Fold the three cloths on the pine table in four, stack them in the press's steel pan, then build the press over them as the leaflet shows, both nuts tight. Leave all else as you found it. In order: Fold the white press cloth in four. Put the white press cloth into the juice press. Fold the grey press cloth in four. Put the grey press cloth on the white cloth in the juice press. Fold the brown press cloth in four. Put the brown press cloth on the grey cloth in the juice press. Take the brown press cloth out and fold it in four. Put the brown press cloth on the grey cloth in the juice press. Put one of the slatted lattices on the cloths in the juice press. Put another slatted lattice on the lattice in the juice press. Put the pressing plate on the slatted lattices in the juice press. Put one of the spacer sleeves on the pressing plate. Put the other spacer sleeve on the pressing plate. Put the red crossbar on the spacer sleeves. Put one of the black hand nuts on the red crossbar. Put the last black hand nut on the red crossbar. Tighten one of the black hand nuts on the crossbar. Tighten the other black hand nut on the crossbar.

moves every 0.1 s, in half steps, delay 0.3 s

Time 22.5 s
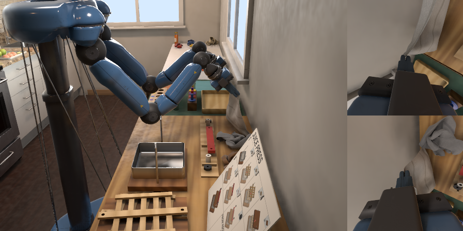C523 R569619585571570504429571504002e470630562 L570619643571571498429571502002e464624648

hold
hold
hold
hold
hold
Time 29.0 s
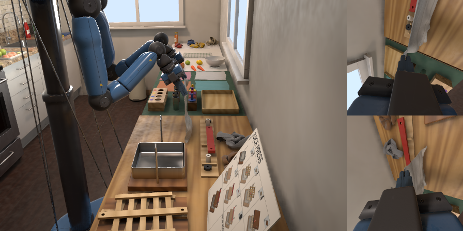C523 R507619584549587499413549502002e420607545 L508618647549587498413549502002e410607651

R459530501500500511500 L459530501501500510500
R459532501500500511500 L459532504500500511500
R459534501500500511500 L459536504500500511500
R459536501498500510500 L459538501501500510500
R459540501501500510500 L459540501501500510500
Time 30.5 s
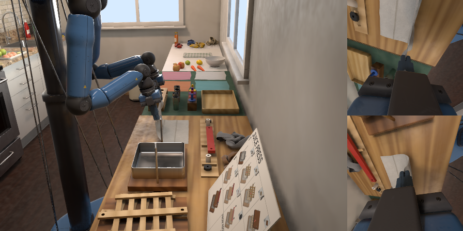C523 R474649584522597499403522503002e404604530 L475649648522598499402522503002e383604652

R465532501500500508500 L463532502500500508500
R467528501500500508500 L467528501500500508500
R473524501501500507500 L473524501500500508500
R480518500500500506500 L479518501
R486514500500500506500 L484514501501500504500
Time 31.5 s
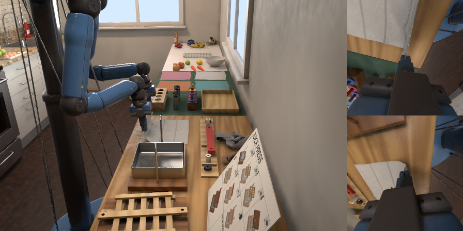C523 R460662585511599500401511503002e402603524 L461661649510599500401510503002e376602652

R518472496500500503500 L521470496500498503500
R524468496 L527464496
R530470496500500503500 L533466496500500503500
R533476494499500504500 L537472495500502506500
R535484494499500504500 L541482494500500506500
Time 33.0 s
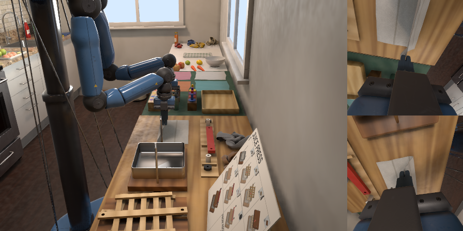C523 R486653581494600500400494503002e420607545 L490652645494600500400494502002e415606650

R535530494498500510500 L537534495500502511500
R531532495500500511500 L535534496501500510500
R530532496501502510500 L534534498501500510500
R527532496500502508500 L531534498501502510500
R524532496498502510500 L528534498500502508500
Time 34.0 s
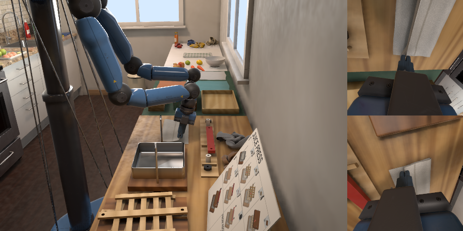C523 R503670579475597500403475506002e443603553 L508670643473596500404473506002e445596648

R500502500 L500502500
hold
hold
hold
R506496500 L504498501
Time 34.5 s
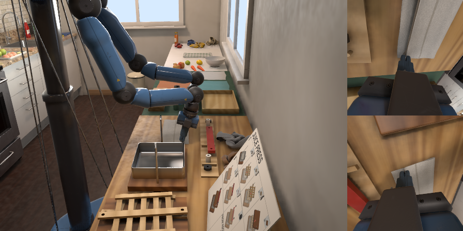C523 R504672579473596501404473506002e445603553 L509672643472596500404472506002e449595648

R511494500500500500506 L507498502500500500506
R514496500 L510498502
R511500500500500500512 L510498502500500500513
R510500499 L508498500
R510500499500500500513 L508500500500500500509
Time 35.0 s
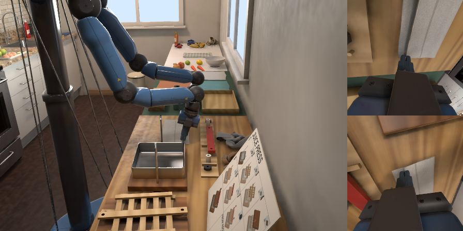C523 R506672579473596501404473506002e447602554 L511672643472596500404472506002e450594648

R513500499 L513498499
R514500497 L513498499
R517502497 L516500499
R520502498500500500505 L516500499500500500505
R521502499 L516500499
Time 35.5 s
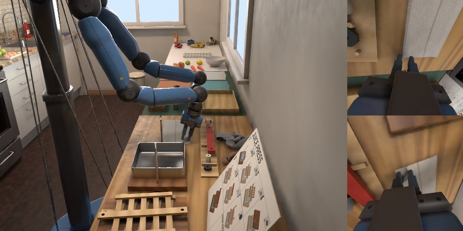C523 R509672579473596501404473506019e450601554 L514672643472596500404472506019e454591648

R520502498 L516500499
L508500500
L503500500
R500498500
hold
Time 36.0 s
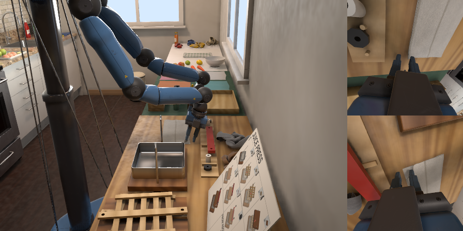C523 R514673578472596501404472506024e456599555 L518672643472596500404472506024e460587647

hold
hold
hold
L501500499
hold
L500500500
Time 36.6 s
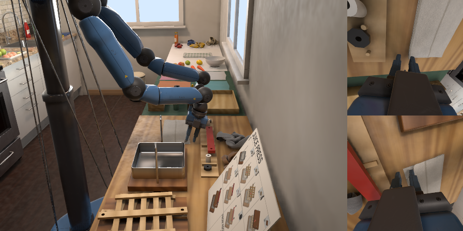C523 R514673578473596501404473506024e456599555 L518672643472596500404472506024e460587647

hold
hold
R500482500500498494500 L500482500501496496500
R501464499500494486504 L500462500503490494504
R501454499502490482500 L499454501503484492500
R501448496500486480506 L496454501504480490505
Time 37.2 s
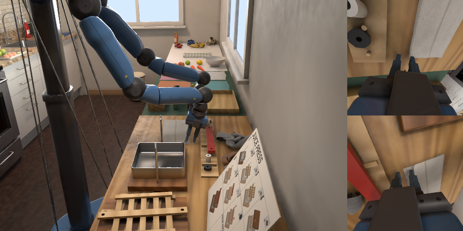C523 R514672578473596501404473506024e454599555 L518672643472596500404472505024e458588648

R502450493500482483500 L493464501506474492500
R504456490500478486500 L490474501504470493500
R507460487500474489500 L489480503504470496500
R507462487500474489504 L487484501504468496500
R507464485499474487500 L484486501504468496500
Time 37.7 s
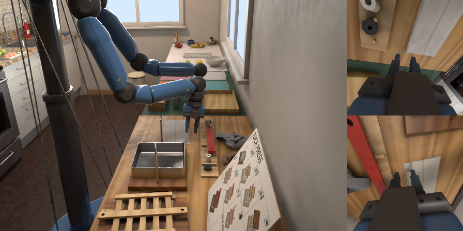C523 R515659577490599500401490493030e445603553 L517661643481598500403481486029e449595648

R507466482497474489500 L480486502504470496503
R507468479497474489500 L479488501506470494500
R507470479500474489504 L479490501504470493504
R509474478500474489500 L480492500503470494500
R507474476499474487500 L482496501504468496505
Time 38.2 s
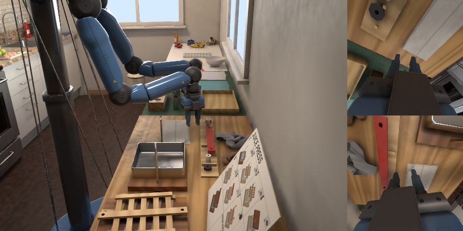C523 R517650573501600498405500470034e441604551 L514657643485599499410486459029e443598649

R506476475497474489500 L482498501504470496500
R505478473499474490504 L483498500501470496500
R503478472497474491500 L484500498500468497500
R503478469493474493500 L486500500499468499500
R503478466492474494500 L486500500497470500500
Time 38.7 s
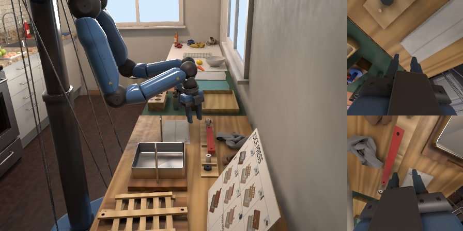C523 R520642566513599499417511445042e436605548 L508655644491600499427493432034e433602649

R503478463493474493503 L487502498497470500503
R502480459493474493500 L487504498497468497500
R502482456494474494500 L487502498497468497500
R502482453494474494500 L486502497497470500500
R501482452492472494503 L487506496497470500500
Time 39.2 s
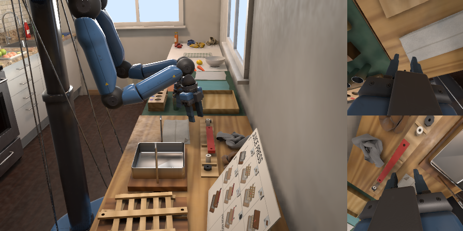C523 R521636558520598499433513427045e434605547 L504655643493600496448493415034e429603650

R501484449492472494500 L489508497497468497500
R502486448493474493500 L490508498497470497500
R501488452494476494500 L490508498499472499500
R499490459494480494500 L492508497497476500500
R499492465496484496500 L494506497497482500500
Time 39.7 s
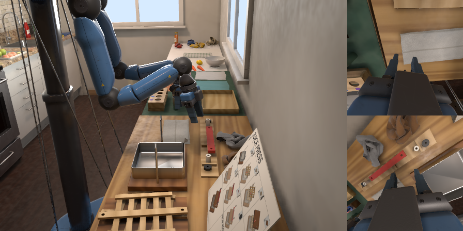C523 R521631543527596499458511410048e432606544 L500657642497600491479491403037e422605651

R500496475496488499500 L496504499499486499500
R502498487
hold
hold
hold
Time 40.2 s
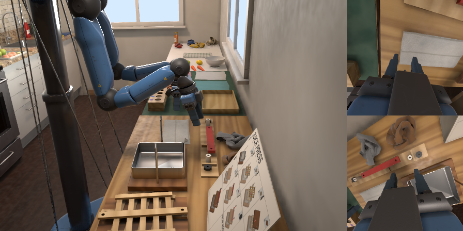C523 R521629534530595500473509404048e431606543 L499659642500599489497489401037e419605651

hold
R495504515499494501497
R492510532499486504489
R489516546496480507500
R488522556494474508479
R485526562494472508500
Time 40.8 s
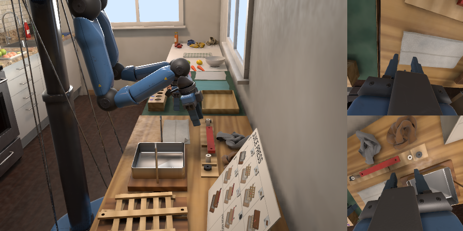C523 R521630537529596500478507403048e431606543 L499659642500599489497489401037e419605651

R483530563494470511490
R483532563494468511500
R483532561494468511491
R482534559494470511500
R481538558494470508500
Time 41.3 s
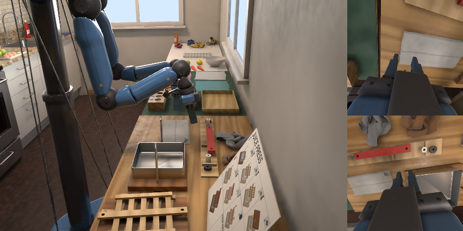C523 R517637552521598501502500400018e430606545 L499659642500599489497489401037e419605651

R479540559497468508500
R475544560498468510500
R473546562500468508500
R471550562500468508497
R472552557498468507500
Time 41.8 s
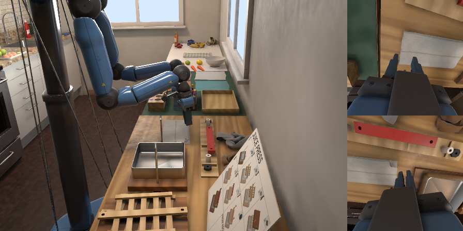C523 R511647568511599500532497405009e430606547 L499659642500599489497489401037e419605651

R475552549498468507491
R481550535498466510500
R487546524500470508500
R493546510500482506500
R501546499
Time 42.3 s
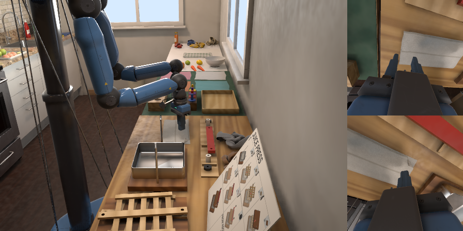C523 R504662584503600500560498420000e430606549 L499659642500599489497489401037e419605651

R506536494500498500500
R509522492
R514510486
R520502481
R522500476
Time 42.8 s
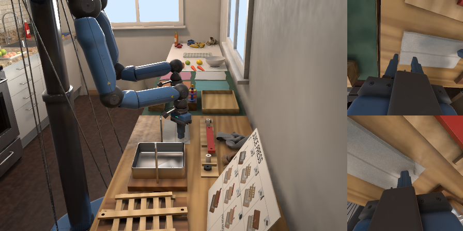C523 R504674585499600500569500428000e433606551 L499659642500599489497489401037e419605651

R524500476
R524500476
R524500476
R523498478
R522494479501502499510
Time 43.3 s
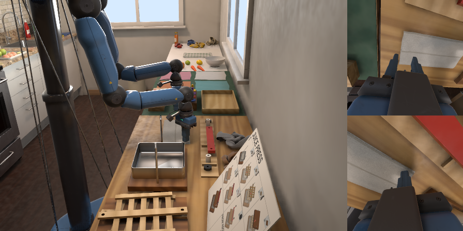C523 R510675578499600500569501428000e436605551 L499659642500599489497489401037e419605651

R520476481500510494509
R520454481500520492514
R513444479500526492500
R509442475502530493511
R508446468502530493500
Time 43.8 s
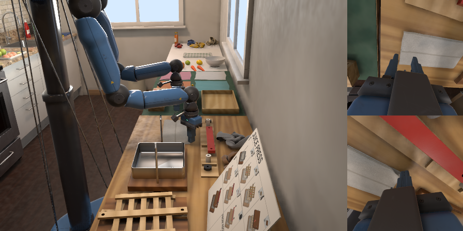C523 R517669573503600501563499423010e438605550 L499659642500599489497489401037e419605651

R508452459502532493518
R505456451503534494500
R504458446503532494505
R502466448501528496500
R501472449501526496503
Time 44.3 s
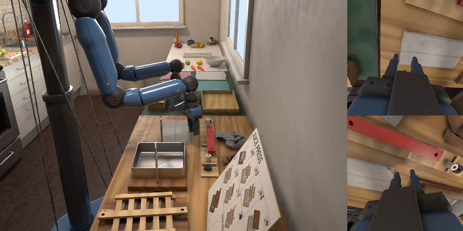C523 R519656564509600501540497408028e436605548 L499659642500599489497489401037e419605651

R501480458501520496500
R499488467501514499500
R500494483500508500500
hold
hold
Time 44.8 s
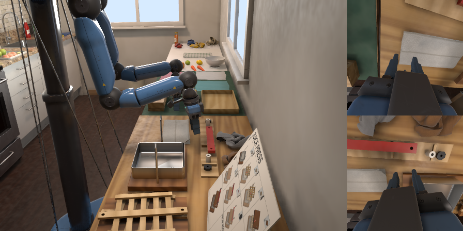C523 R519648550514599501516498401036e433606545 L499659642500599489497489401037e419605651

hold
hold
hold
L499516499
L496534499
L496550499
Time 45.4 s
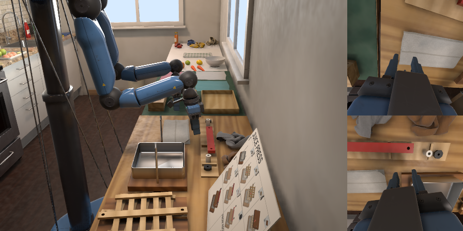C523 R519648550514599500515498401036e433606545 L499659642500599489497489401037e419605651

L496556499
L497548497
L499536499
L500526500
L500518500
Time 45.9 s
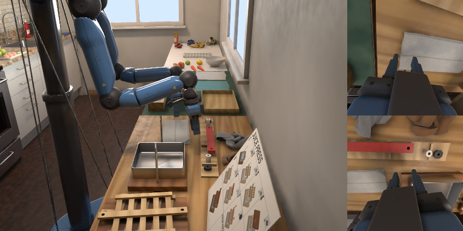C523 R519648550514599500515498401036e433606545 L498671641500599489497489401037e418606651

L500510500
L500504500
hold
hold
L499504496500500500493
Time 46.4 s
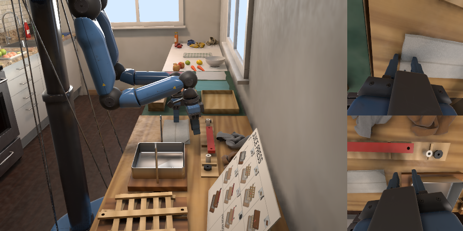C523 R519648550514599500515498401036e433606545 L498676641500599489497489401037e419605651

R500498500 L499504493500500500485
L499504490
L499504487497500500477
L497504486
L499502484497500500472
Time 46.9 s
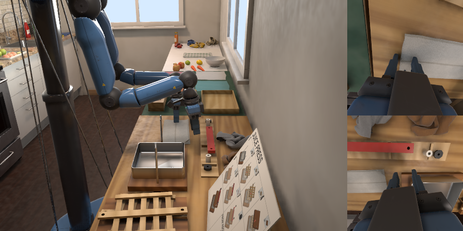C523 R519648550514599500515498401036e433606545 L498676641500600491498491400038e419605650

L499502487
L497506489
hold
hold
hold
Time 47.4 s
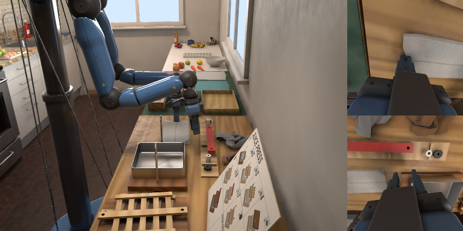C523 R519647549514599500515498401036e433606545 L498675638500599490497490401006e419605650

hold
R503500494 L499498496
R503498489500502500500 L499484496
R503496483501504499500 L500472494
R503494480 L500460492
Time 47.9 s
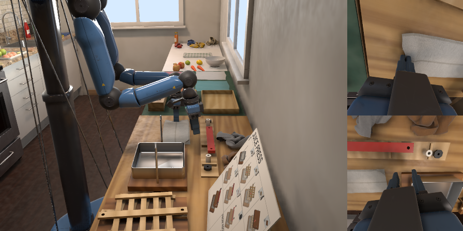C523 R519647549514599500515498401036e433606545 L498675637500599489497489401004e419606650

R502492479500504497500 L499452487
R502492476500504497500 L497450483
R500492475500504497500 L498452477503500500500
R502492473500504497500 L499456473504500501500
R502494473500506500500 L499458467506500500500
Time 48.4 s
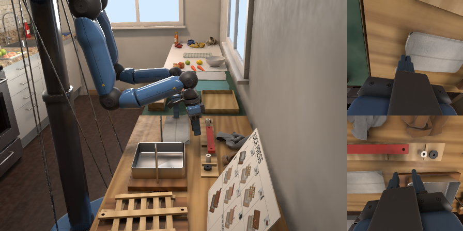C523 R520646544515599500511498401036e433606544 L498665635500599489497489401002e418606649

R503494475500506500500 L501460463506500500500
R503492475500504497500 L501466460506500500500
R503492472500504497500 L499472456506500500500
R502492470501506499500 L498480455508500500500
R503492469501506499500 L497488453508500500500
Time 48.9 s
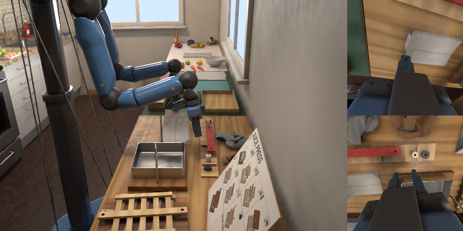C523 R521644538516599500507499400036e434606543 L497654627500600494498494400002e420605648

R503492469500506497500 L499492450508500500500
R502492470500504497500 L500494448510500499500
R503492475500504497500 L498498449510500499500
R503492480 L497502450508500500500
R500494483500504500500 L498508452508500500500
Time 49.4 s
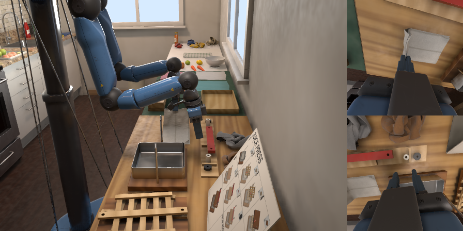C523 R522642530519598500502500400036e435605542 L497649614500600502498502400002e424604643

R502496484 L498516452510500499500
R502496487501502499500 L499522453508500500500
R500496489 L499526456508500500500
R499498493500502500500 L498528458508500500500
R500498497 L496530459508500500500
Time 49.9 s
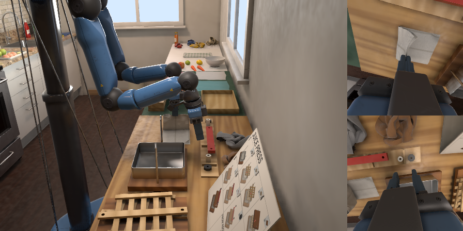C523 R522641524520598500499500400036e436605541 L497651600501599512498512401002e429602635

L498530460507502499500
L499532462507502499500
R499500499 L499534465507500499500
L498536466506500500500
R500500500 L499536470504500499500
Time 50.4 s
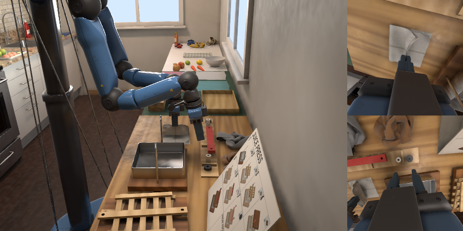C523 R522640522520598500498500400036e436605540 L496659589501598520497520402002e434598627

L499532476504500499500
L499524482503500500500
L499518487503500500500
L500510494
hold
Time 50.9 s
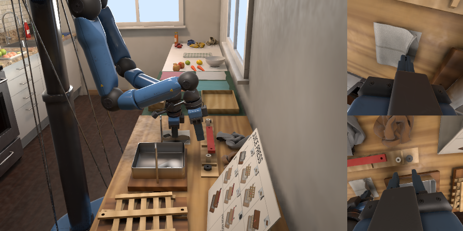C523 R522640522520598500498500400036e436605540 L496669580501597526498526404002e439593618

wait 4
R499500501
hold
hold
hold
L497504500497500500500
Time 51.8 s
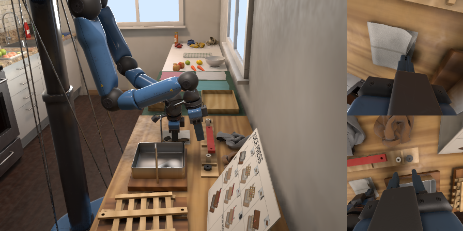C523 R522640522520598500498500400036e436605540 L496671578501596527498527404002e441590615

L494506497496500501510
L494506494494500500508
L497502489492500500516
L496502487489500500500
L497502486489500500511
L496502484486500500500
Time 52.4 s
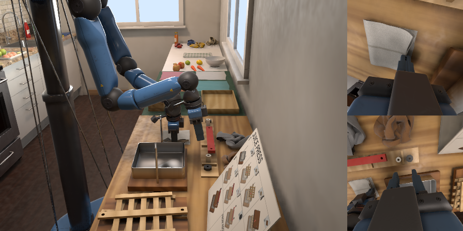C523 R522640522520598500498500400036e436605540 L495673577501597524498524403002e440591616

L495502483484500501500
L493502481484500501500
L495500480486500500500
L495500480487500501500
L496500482489500500500
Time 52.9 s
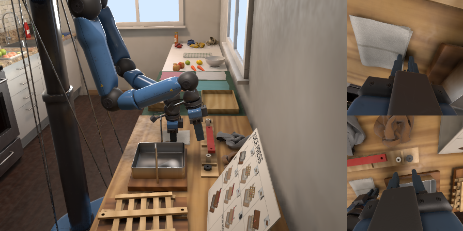C523 R522640522520598500498500400036e436605540 L494673573501599511498511401019e438594619

L499500487
L499500496497500500500
hold
hold
L501480501500500500503
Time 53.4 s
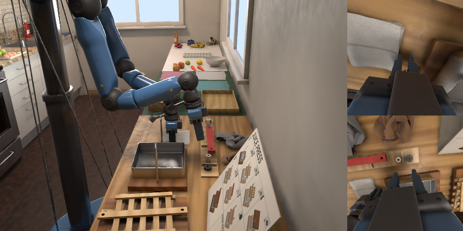C523 R522640522520598500498500400036e436605540 L493673568501600502498502400019e436595620

L501458501499500501506
L503446506497500500500
L507444513497500500510
L514444531
L516448551501500501505
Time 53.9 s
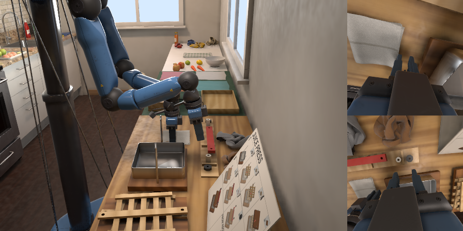C523 R522640522520598500498500400036e436605540 L494667569500600500498501400019e436596621

L520454567
L523460578500500500507
L521468582
L518474580501500501509
L517478578
